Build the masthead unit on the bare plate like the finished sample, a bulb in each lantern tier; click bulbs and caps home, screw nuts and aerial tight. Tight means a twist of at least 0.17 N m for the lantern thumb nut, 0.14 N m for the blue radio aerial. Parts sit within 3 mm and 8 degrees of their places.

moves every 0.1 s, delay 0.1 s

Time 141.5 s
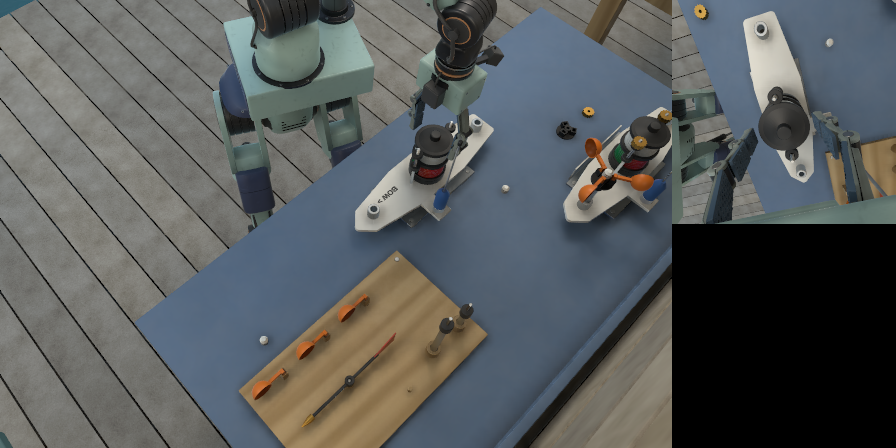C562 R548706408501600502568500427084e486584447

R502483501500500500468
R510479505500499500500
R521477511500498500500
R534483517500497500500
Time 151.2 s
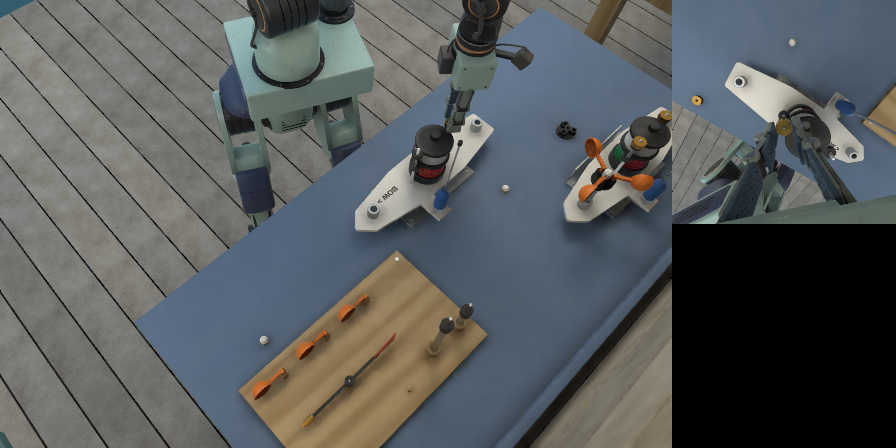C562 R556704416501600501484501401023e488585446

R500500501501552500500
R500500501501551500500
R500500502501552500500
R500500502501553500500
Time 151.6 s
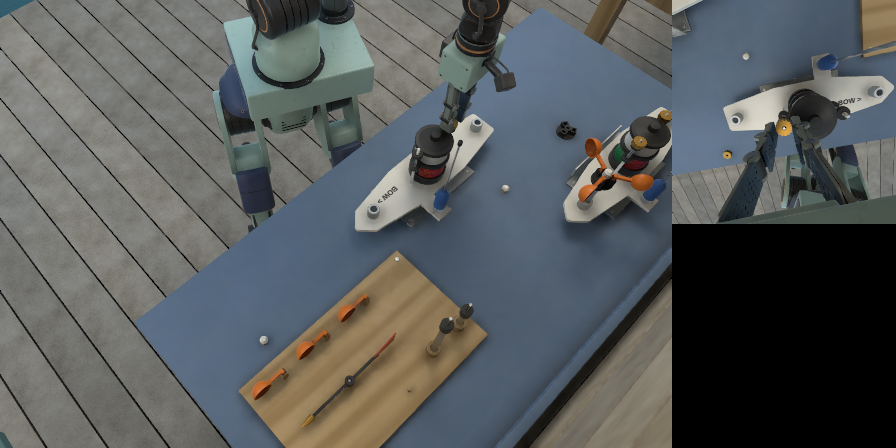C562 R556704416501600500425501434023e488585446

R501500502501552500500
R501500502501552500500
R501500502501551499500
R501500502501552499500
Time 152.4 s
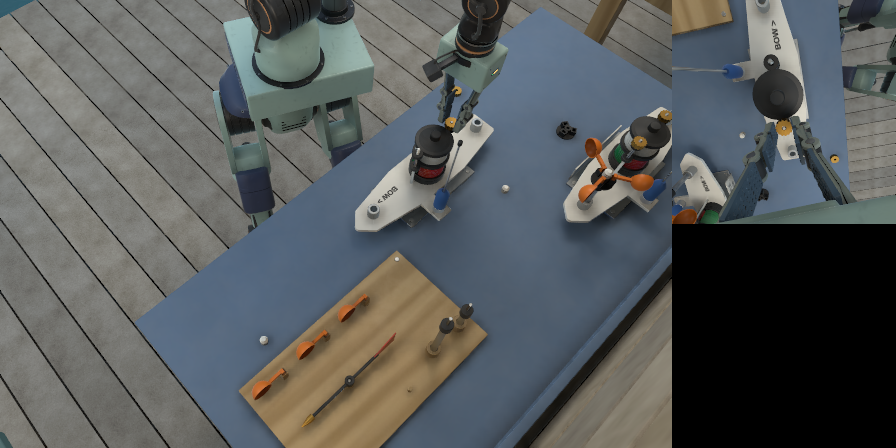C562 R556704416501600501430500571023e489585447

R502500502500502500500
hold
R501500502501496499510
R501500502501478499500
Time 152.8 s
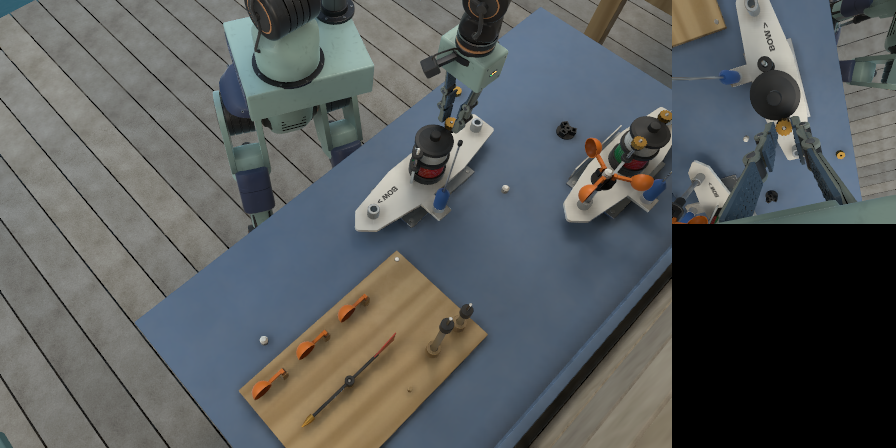C562 R556704416501600501433500574023e489585447

R501500502500459499500
R500500500500451500500
R500500499500449500500
R500500499500449500500
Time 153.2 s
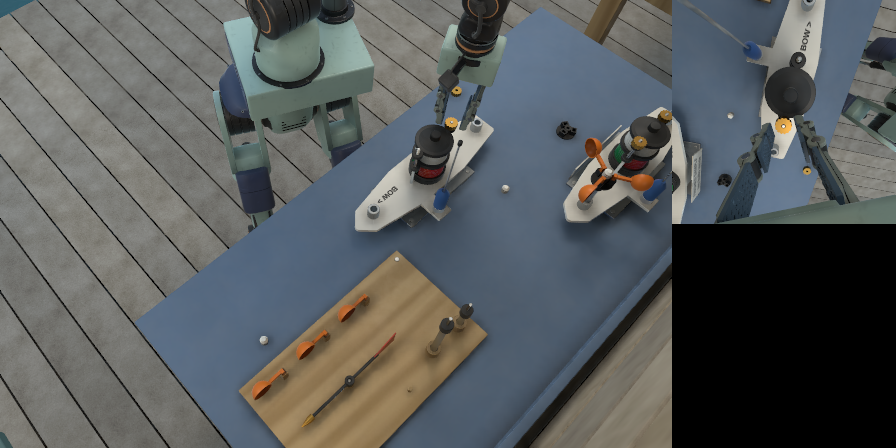C562 R556704416501600501401501513033e489585447

R500500500500450500500
R500500500500449500500
R500500500500450500500
R500500500500450500500
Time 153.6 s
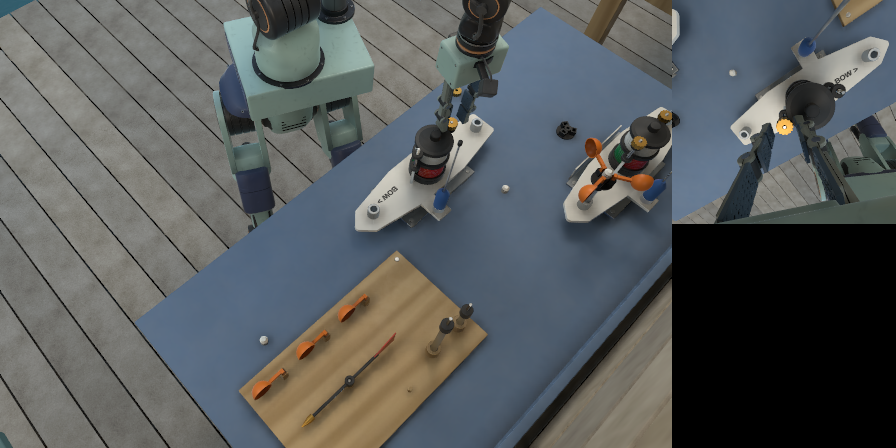C562 R556704416501600501420502441033e489585446

R500500500500450500500
R500500500500450499500
R500500500500449499500
R500500500499450500500
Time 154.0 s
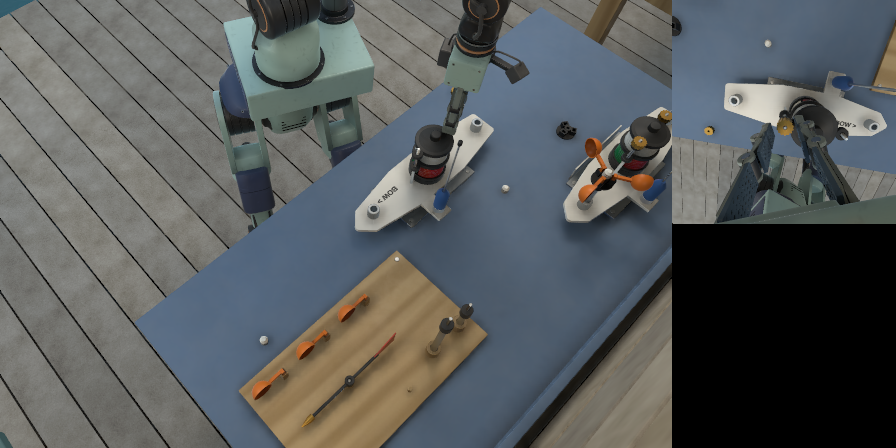C562 R556704416501600502483502401033e488585446

R500500500499450500500
R500500500500449500500
R500500500500449500500
R500500500500449500500
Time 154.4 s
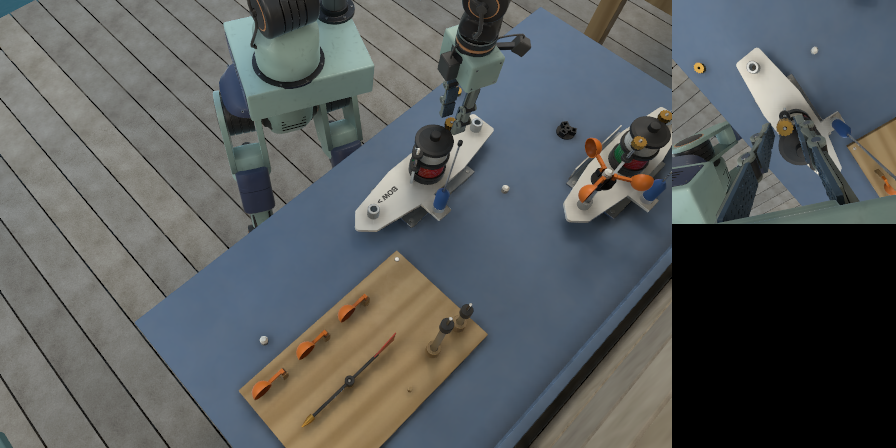C562 R556704416501600501557500418033e488585446

R500500500500450500500
R500500500500450500500
R500501500499453500479e498500495
R500501499499471500500
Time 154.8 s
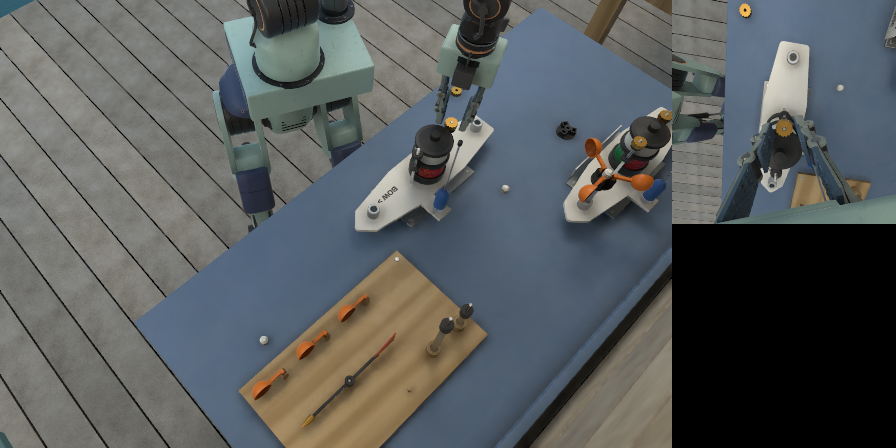C562 R557704416501600501597499477033e488585444

R500501499500492500500
R500500500500519500500
R500500500500541500500
R500500500500549500500
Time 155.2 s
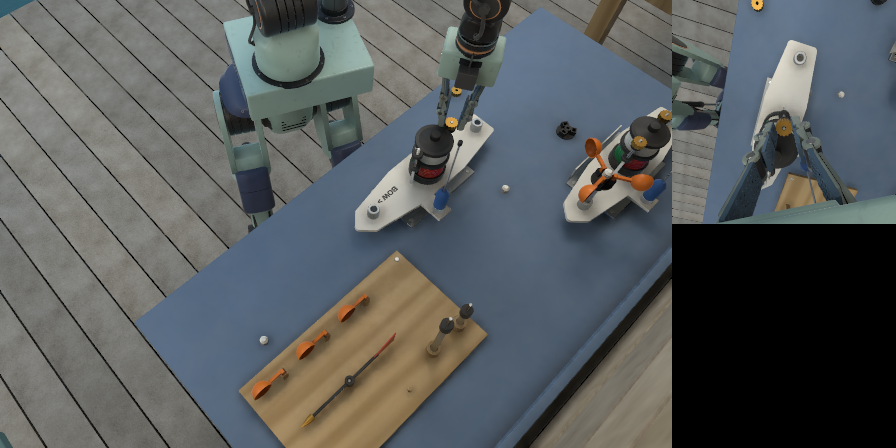C562 R556704416501600501590500457024e488585444

R500500500500550500500
R500500500500550500500
R500500500500551500500
R500500500500551500500
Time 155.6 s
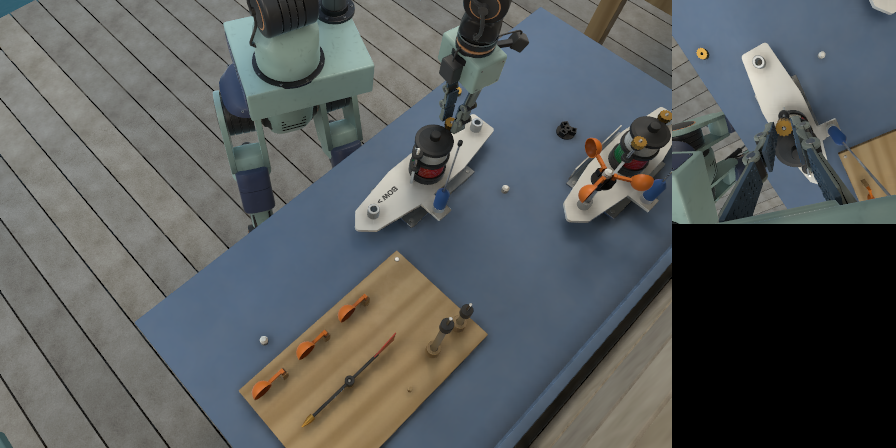C562 R556704416501600501544501410023e488585445

R500500500500551499500
R500500500500551499500
R500500500500551500500
R501500500500551500500
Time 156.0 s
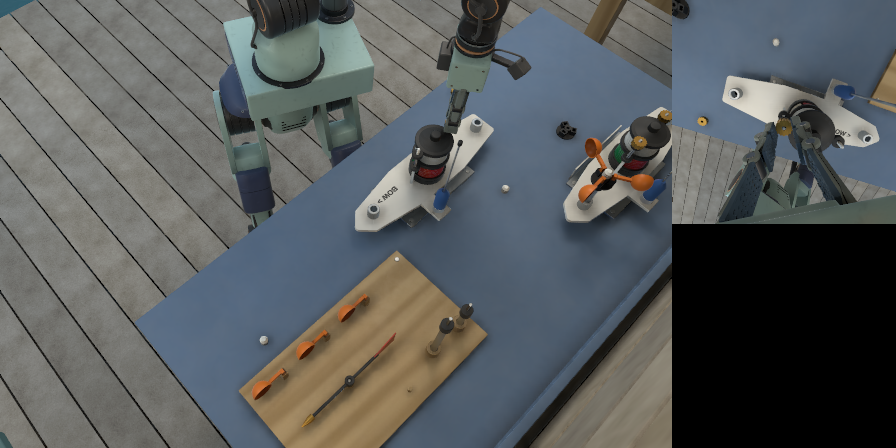C562 R556704416501600501460501408023e489585446

R500499501500551500500
R501499501501551500500
R501499501501550500500
R501499501500550500500
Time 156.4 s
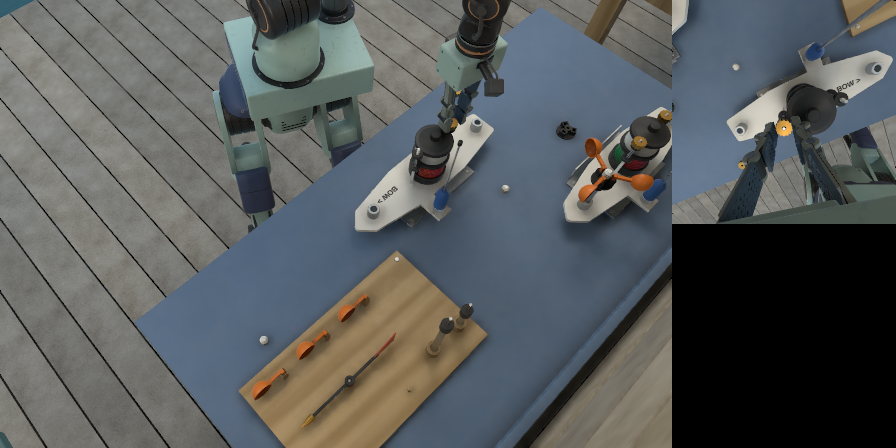C562 R556704416501600501407501462023e489585446

R501499501500550499500
R501499501500551499500
R501499501500551500500
R501499501501550500500
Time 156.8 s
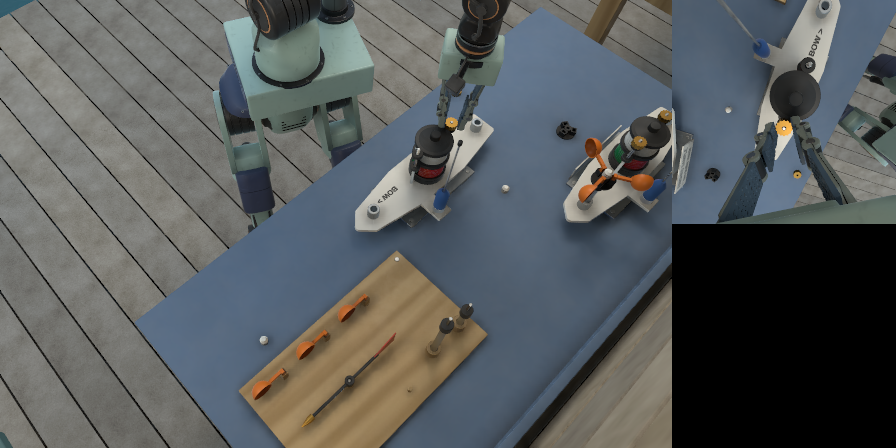C562 R556704416501600501407500537023e489585447

R501499501501547499500
R501499501500529499500
R501499501500509500500
hold
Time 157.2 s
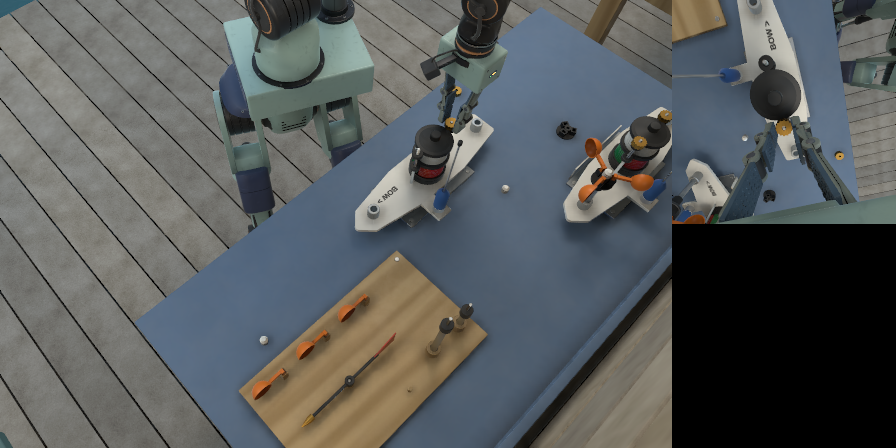C562 R556704416501600501433500574023e489585447

hold
R501499501500479500510
R501499501500457500500
R501499500500450500500
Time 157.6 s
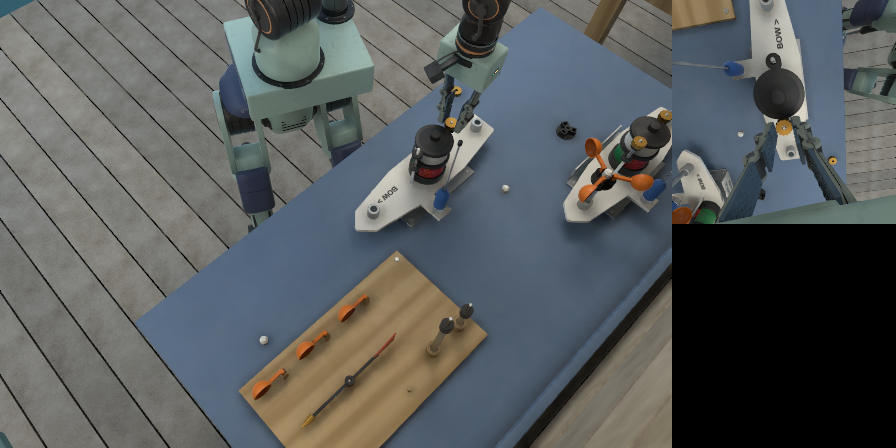C562 R556704416501600501419500558028e489585447

R500500500500449500500
R499500500500449500500
R500500500500450500500
R500500500500449500500
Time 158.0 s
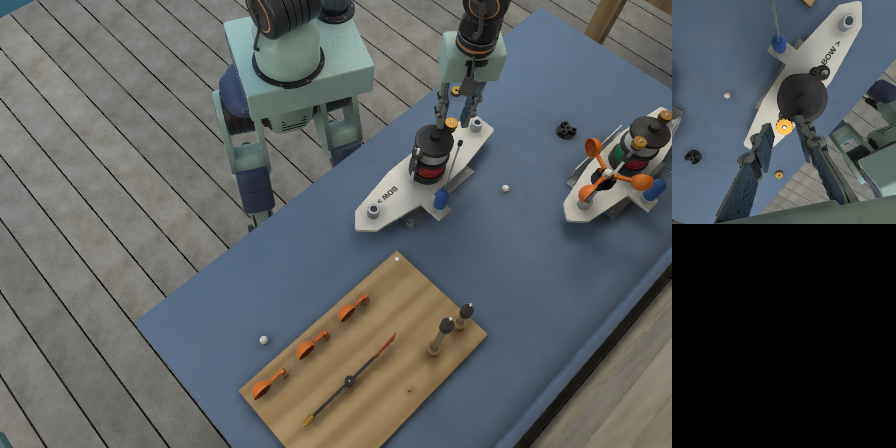C562 R556704416501600501403501475034e489585447

R500501500500450500500
R500500500500450500500
R500500500500449500500
R500500500500450500500
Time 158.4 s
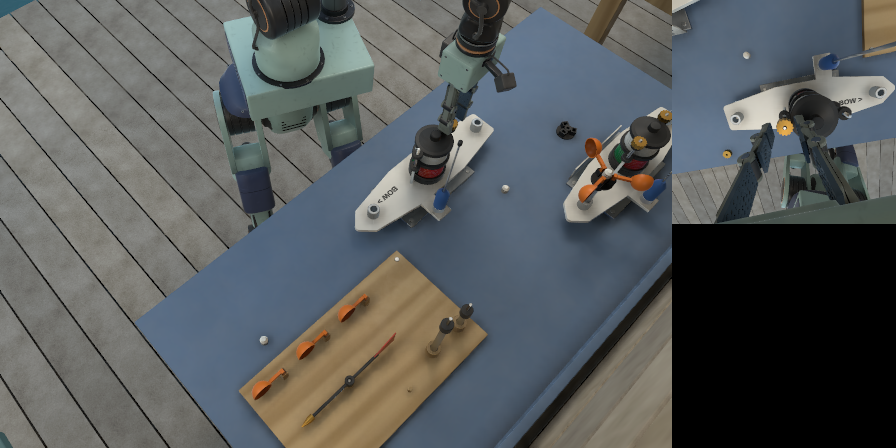C562 R557704416501600501448501415034e489585446

R499500500500450500500
R500500500500449500500
R500500500500449500500
R500500499500449500500
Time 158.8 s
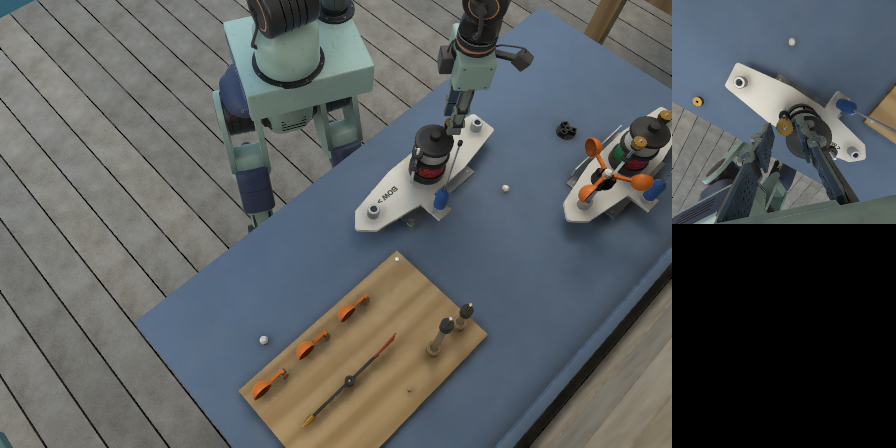C562 R556704416501600501522501402034e489585445

R500500500499450500500
R500500500499449500500
R500500500500450500500
R500501500500449500500
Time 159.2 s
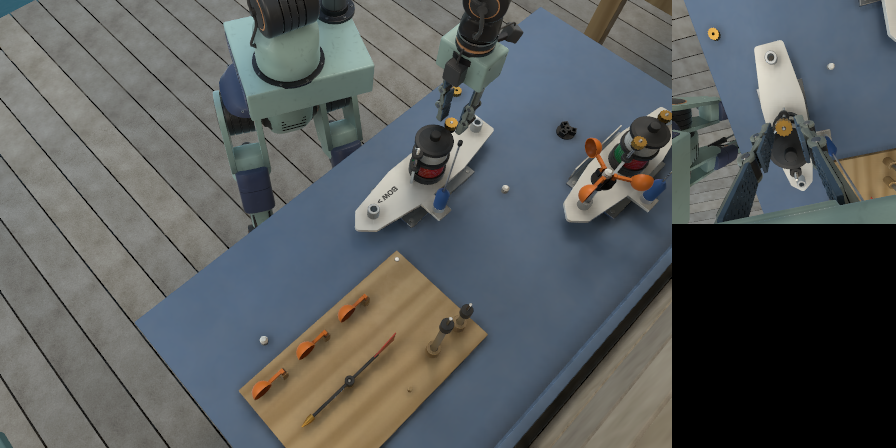C562 R556704416501600501578500437034e488585445

R500501500500453500479
R500500500500472500500
R500500500500494500500
R501500500500520500500
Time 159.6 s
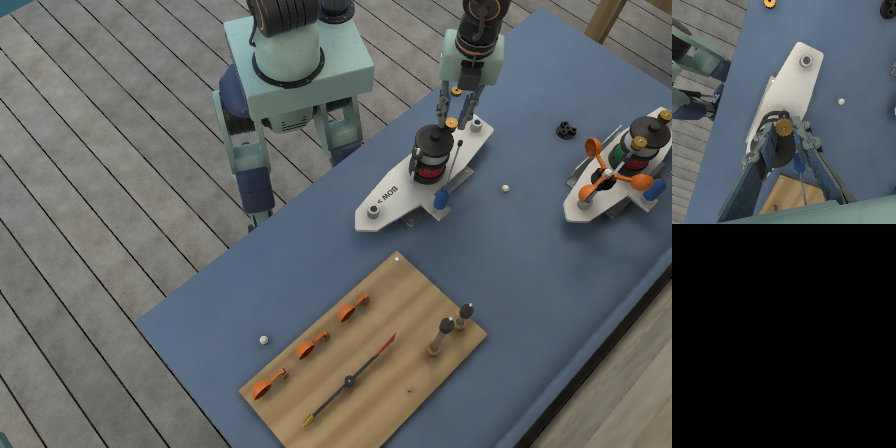C562 R556704416501600501599499485024e488585444

R500500500500541500500
R500500500500550500500
R500500500500550500500
R500500500500551500500
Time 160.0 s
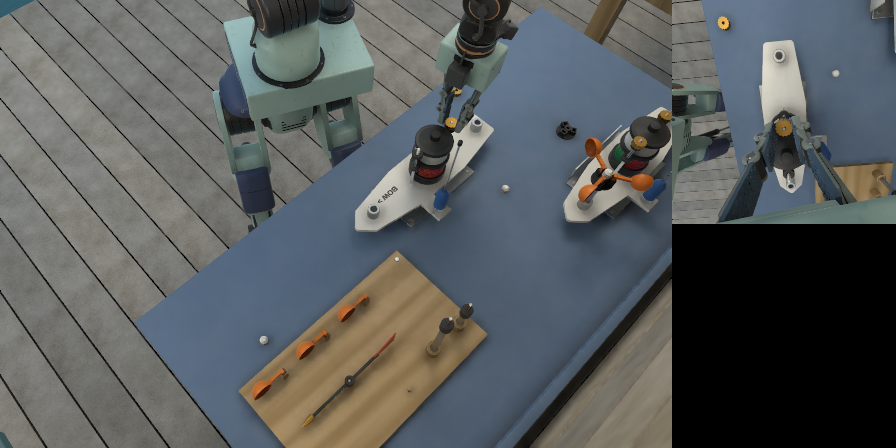C562 R556704416501600501567500426024e488585445

R500500500500551500500
R500499500500550500500
R500499500500551500500
R500499500500550500500
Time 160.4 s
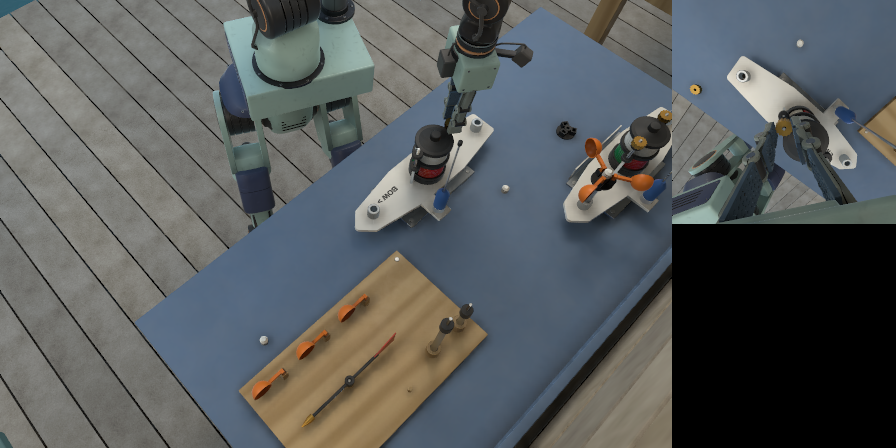C562 R556704416501600501496501400024e489585446

R500499500500550500500
R500499500500551500500
R500499501500551500500
R500499501500550500500
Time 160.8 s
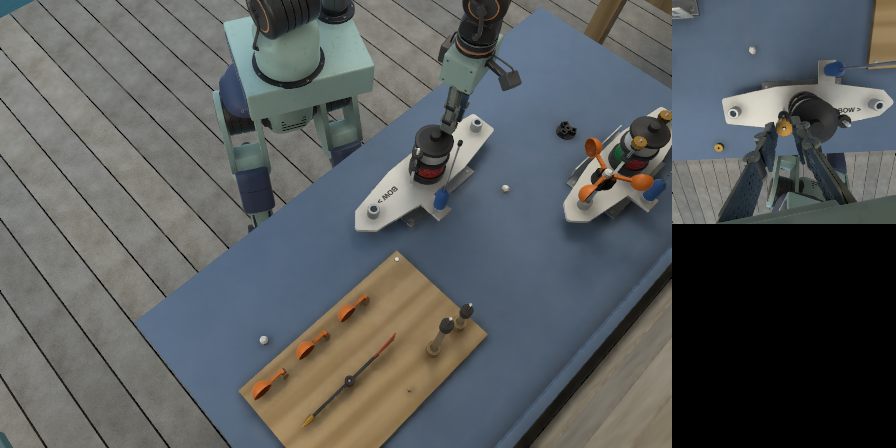C562 R556704416501600501428501430024e489585446

R500499501500551500500
R500499501500551500500
R501499501500550500500
R501499501501551499500
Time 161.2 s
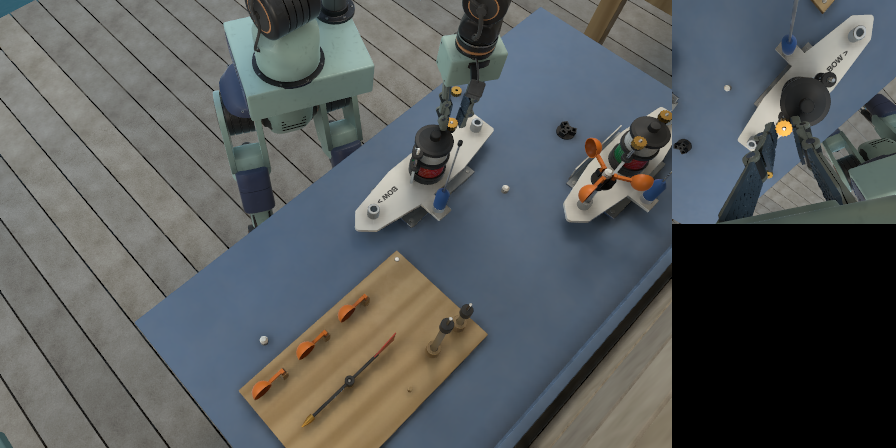C562 R556704416501600501400501490024e489585447

R501499501501550499500
R501499501500550500500
R501499501500547500500
R501499501500530500500
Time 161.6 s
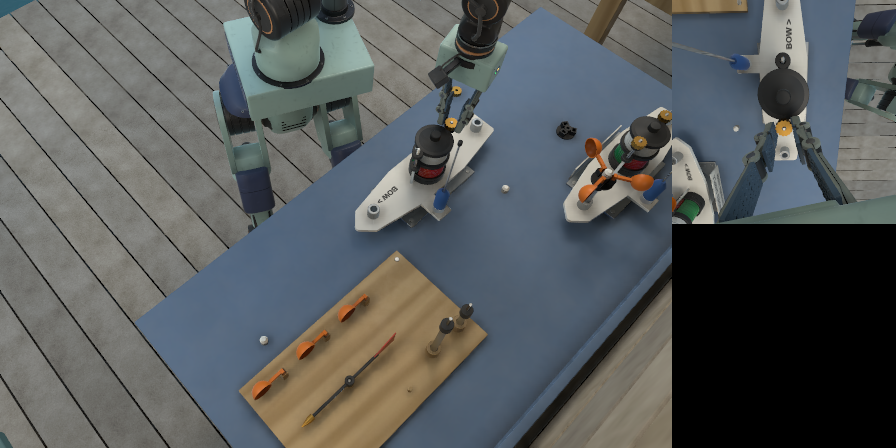C562 R556705416501600501426500567024e490585447

hold
hold
hold
R501499501500478499510
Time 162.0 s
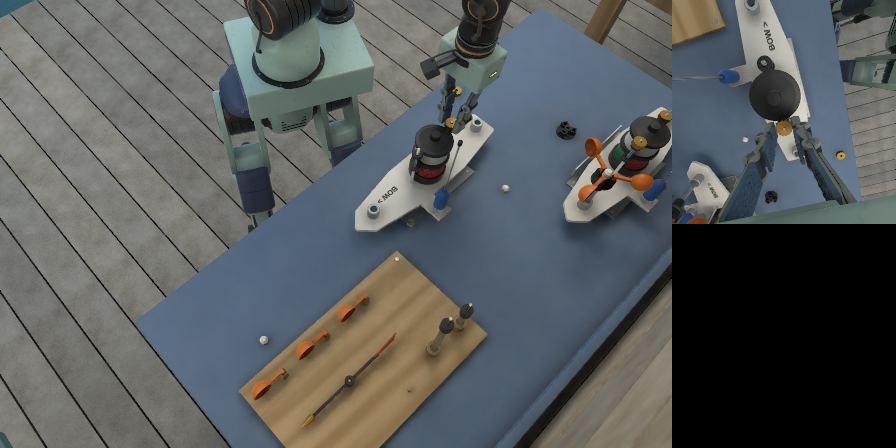C562 R556705416501600501433500574024e490585447

R501499501500457499509
R501499501500449500500
R500500499500449500500
R500500499500449500500
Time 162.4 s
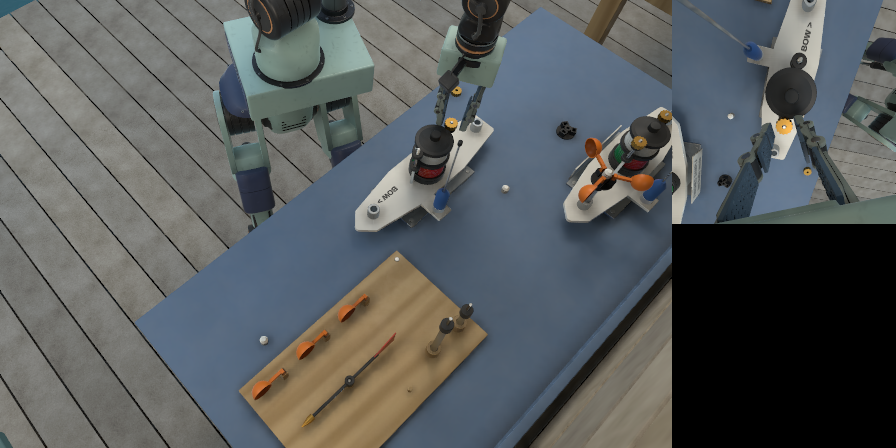C562 R557704416501600501401501514033e489585447

R499500500500449500500
R500500500500450500500
R500500500500450500500
R500500500499449500500
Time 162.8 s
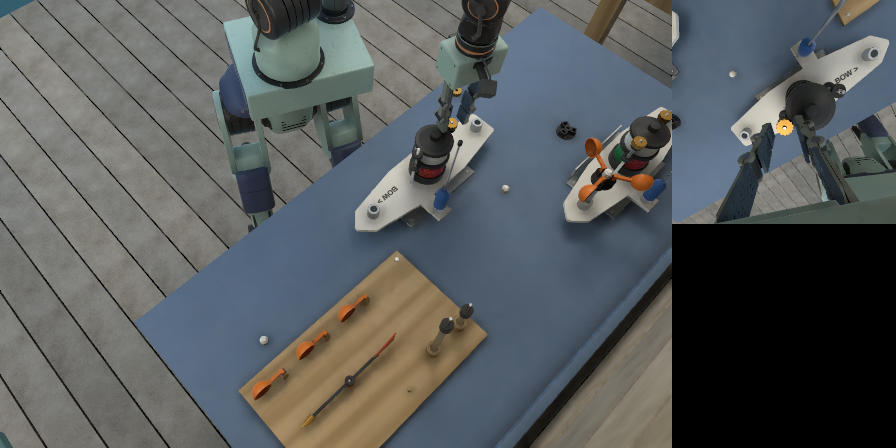C562 R556704416501600501419502441033e489585447

R500500500499449500500
R500500500500449500500
R500500500500450500500
R500500500500451500500
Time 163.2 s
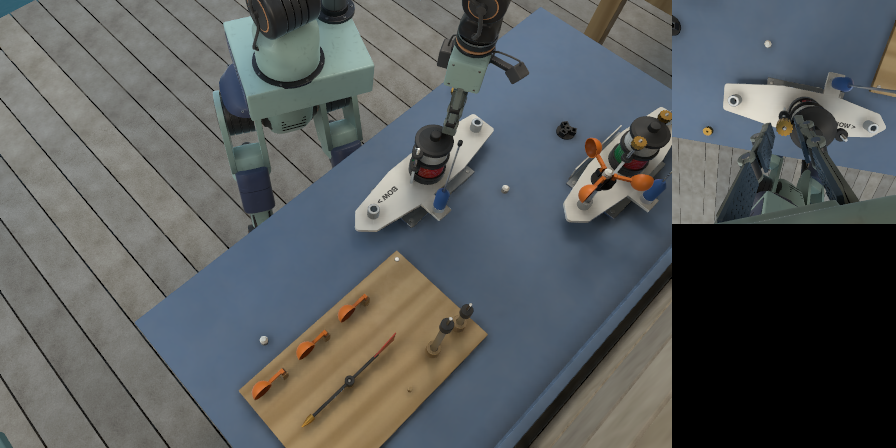C562 R556704416501600501474501403033e489585446

R500500500500450500500
R500501500500449500500e498501495
R500500500499449500500
R499500500499450500500
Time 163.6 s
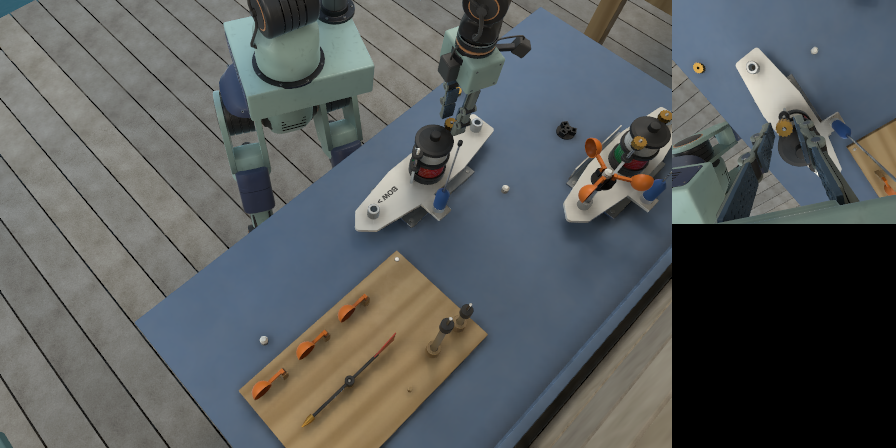C562 R557704416501600501548500412033e488585445

R500500501500449500500
R500500500500449500500
R500500499500452500480
R500500500500471500500
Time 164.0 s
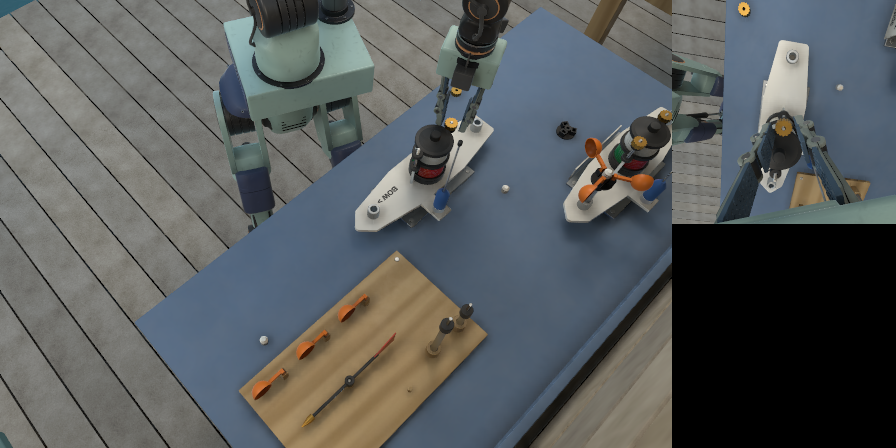C562 R556704416501600501598499478032e488585444

R500501500500494500500
R501500500500520500500
R501500500500540500500
R500500500500549500500
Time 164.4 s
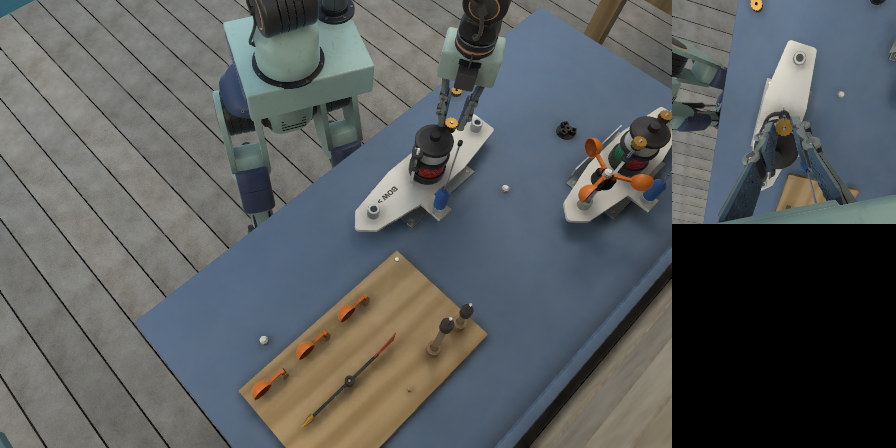C562 R556704416501600501590499456024e488585444

R500500500500550500500
R500500500500550500500
R500500500500551500500
R500500500500552500500
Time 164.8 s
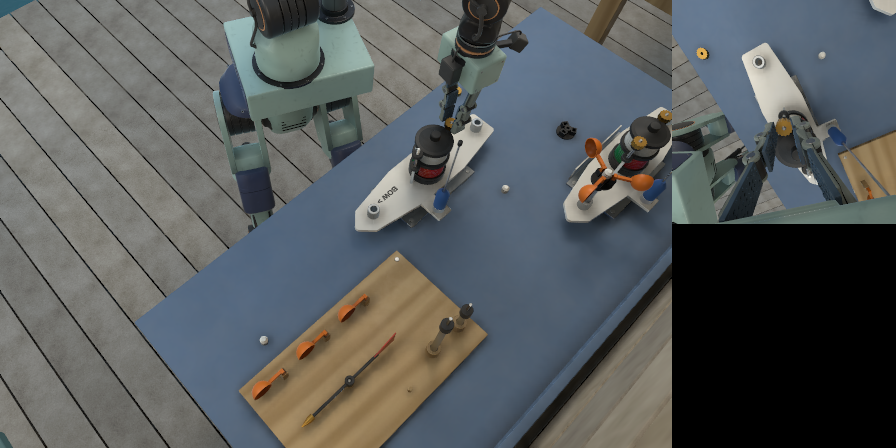C562 R556704416501600501535500406023e488585445

R500500500500551500500
R500500500500550500500
R500500500500551500500
R500500500500551500500
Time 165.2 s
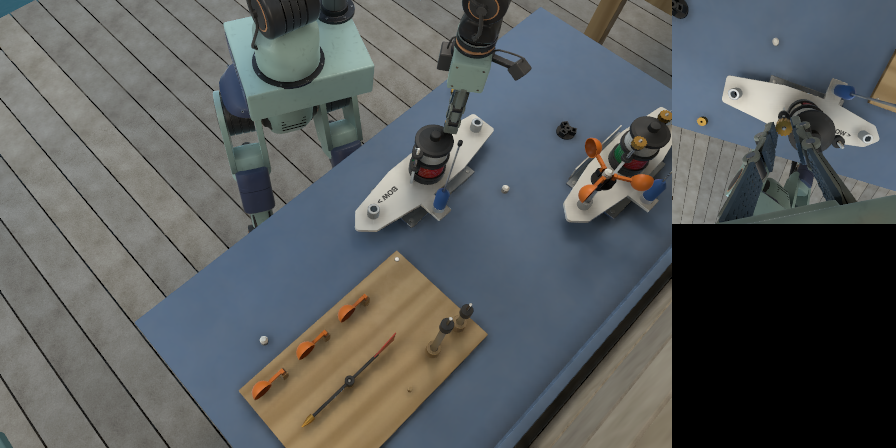C562 R556704416501600501469501405023e489585446

R500500501501550500500
R500500501501550500500
R501500501500551500500
R501499501500551500500
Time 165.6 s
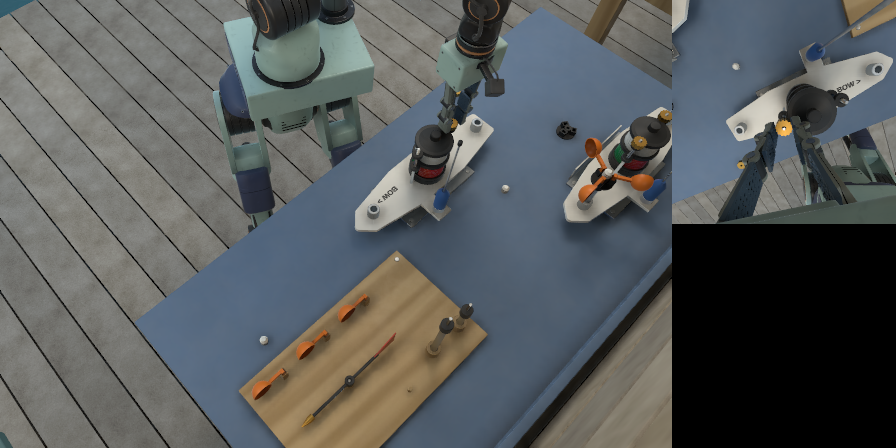C562 R556704416501600501408501462024e489585446

R501499501500551499500
R501499501501551499500
R501499501501551499500
R501499501500550500500
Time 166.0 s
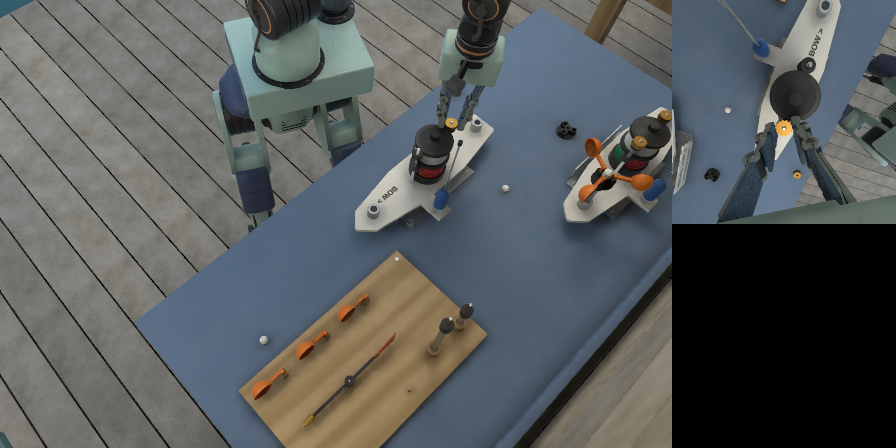C562 R556704416501600501407500537024e489585447

R501499501500547500500
R501499501500529499500
R501499501500511499500
hold
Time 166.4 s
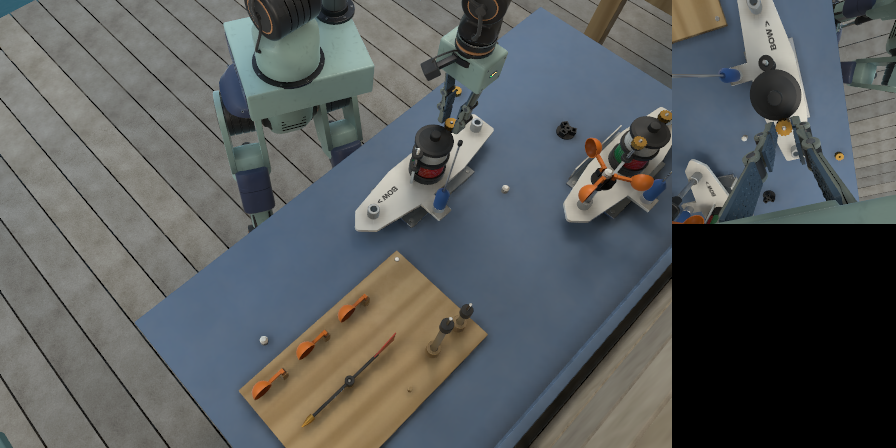C562 R556705416501600501433500574023e489585447

hold
R501499501500478500510
R501499501500457500509
R500500500500449499500
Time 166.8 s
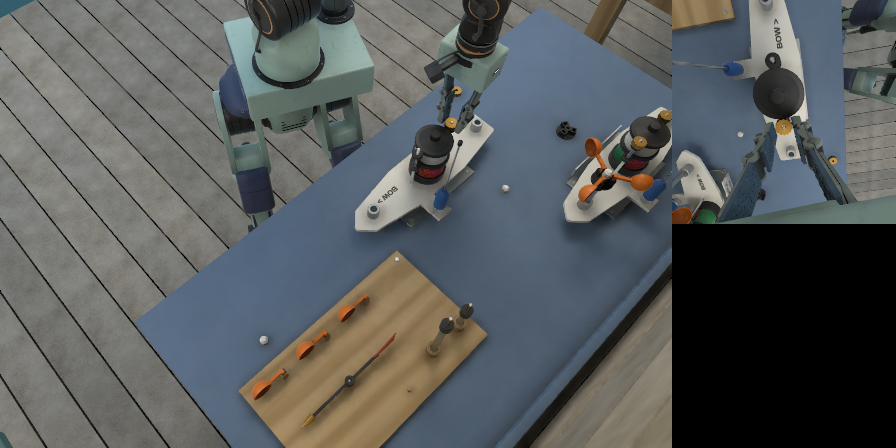C562 R556704416500600501419500558031e490585447

R500500499500449499500
R500500499500449500500
R500500500500450500500
R500500500500450500500
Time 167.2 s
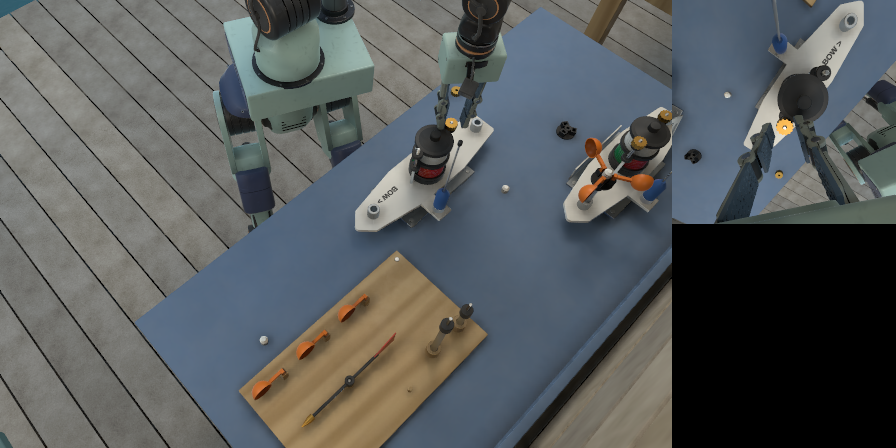C562 R557704416501600501401501484033e489585447

R500500500500449500500
R500500500499450500500
R500500500499450500500
R500500501500450500500
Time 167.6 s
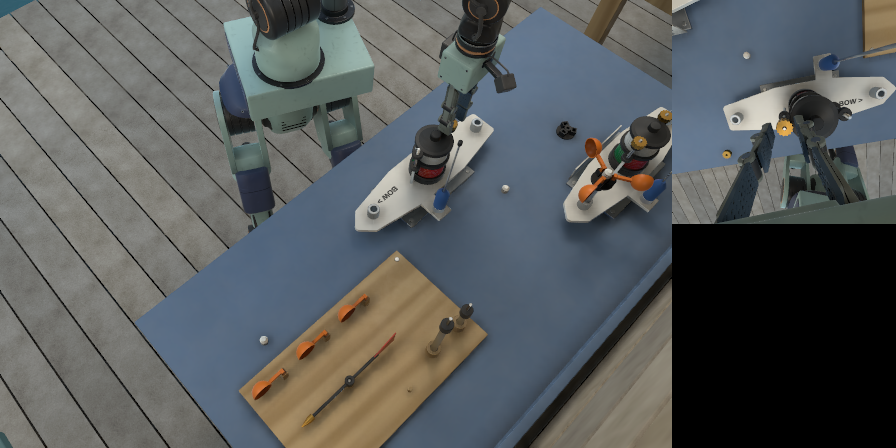C562 R557704416501600501439501420033e489585446

R500501500500449500500
R500500500500450500500
R499500500500450500500
R500500500500450500500
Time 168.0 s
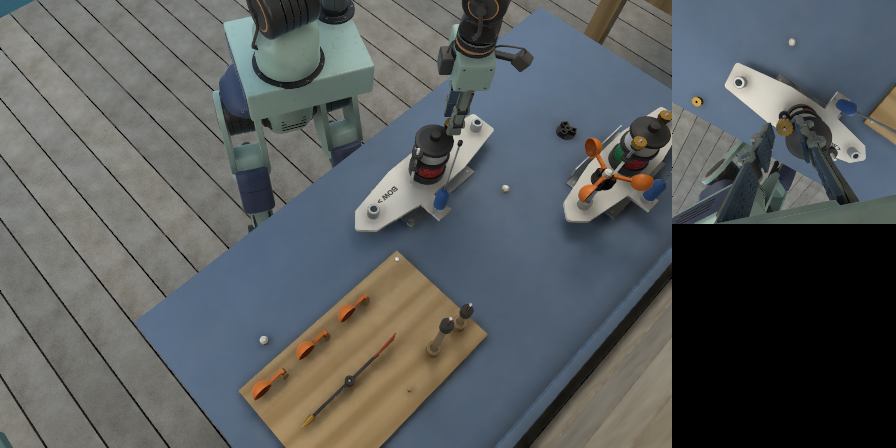C562 R556704416501600501512501401033e489585446

R500500500500450500500
R500500500499449500500
R500500500499450500500e498500495
R500500500500449500500
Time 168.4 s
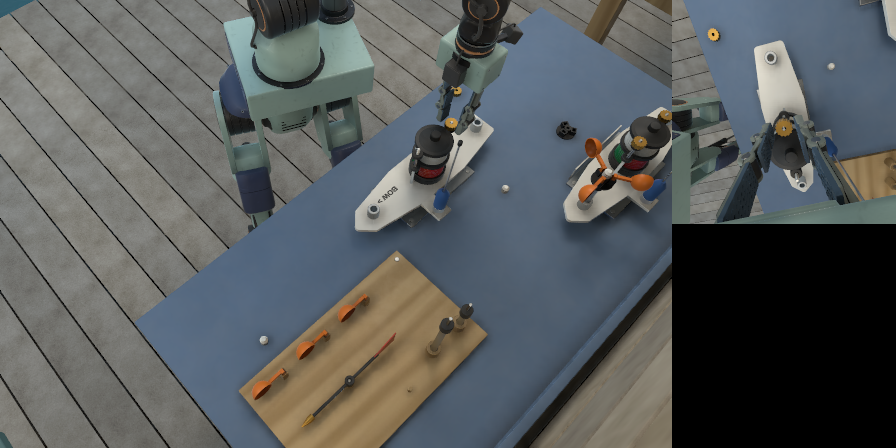C562 R556704416501600501583499444033e488585445

R500500499500453500480
R500501500500471500500
R500501500500493500500
R500500500500520500500
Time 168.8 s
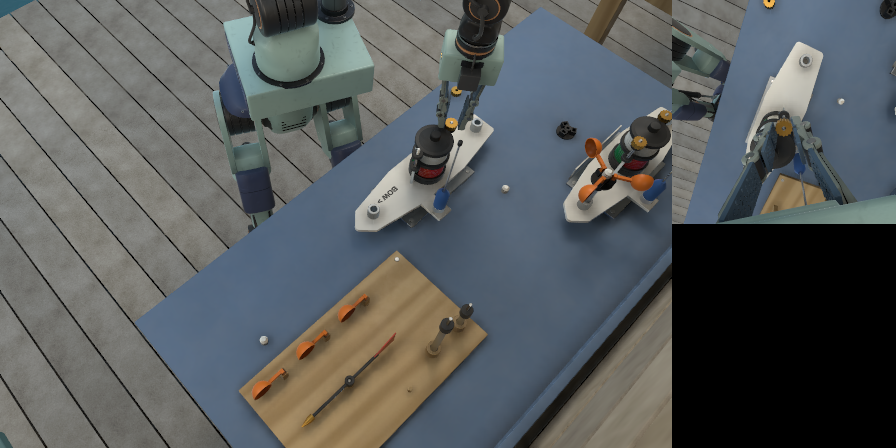C562 R556704416501600501599499485024e488585443

R501500500500541500500
R500500500500549500500
R500500500500550500500
R500500500500551500500
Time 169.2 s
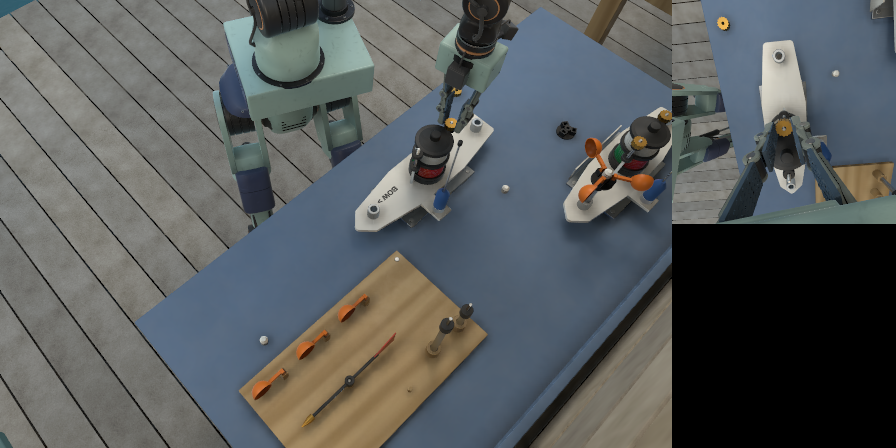C562 R556704416501600501574500433023e488585444

R500500500500551500500
R500500500500550500500
R500500500500551500500
R500500500500551500500
